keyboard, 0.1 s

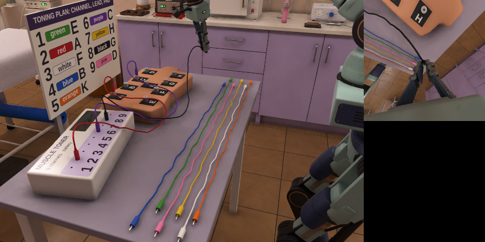R 93 366 1293, 24 96 14, -52 0 86, 10. Base. Camera 549, 0 49 87, 100 1 0

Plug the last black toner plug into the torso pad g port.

> a5 r9 s4 k1 e3 j3 x5
